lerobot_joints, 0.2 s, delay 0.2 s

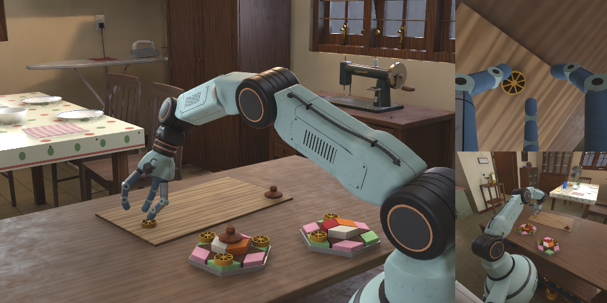R joints 104 63 50 37 66 -23, -107 -719 56, 34 -22 -91, -12 -97 19, 57, tips 0 -37 146, 31 18 147, -32 18 147. Torso joints 154. Base. Camera 846 243 551, -78 -57 -25, -59 81 -1
{"j1.pos": 104.0, "j2.pos": 63.1, "j3.pos": 50.3, "j4.pos": 37.4, "j5.pos": 65.6, "j6.pos": -23.5, "grip.pos": 40, "thumb_x.pos": 0.0, "thumb_y.pos": -36.7, "thumb_z.pos": 146.4, "index_x.pos": 31.4, "index_y.pos": 18.1, "index_z.pos": 146.8, "middle_x.pos": -31.5, "middle_y.pos": 18.0, "middle_z.pos": 146.9, "t1.pos": 154.4, "forward.pos": 0.0, "left.pos": 0.0, "turn_left.pos": 0.0}

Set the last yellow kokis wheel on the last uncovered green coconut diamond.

{"j1.pos": 104.4, "j2.pos": 62.9, "j3.pos": 52.2, "j4.pos": 38.0, "j5.pos": 64.2, "j6.pos": -25.0, "grip.pos": 40, "thumb_x.pos": 0.0, "thumb_y.pos": -36.7, "thumb_z.pos": 146.8, "index_x.pos": 31.7, "index_y.pos": 18.3, "index_z.pos": 146.8, "middle_x.pos": -31.5, "middle_y.pos": 17.8, "middle_z.pos": 147.0, "t1.pos": 154.3, "forward.pos": 0.0, "left.pos": 0.0, "turn_left.pos": 0.0}
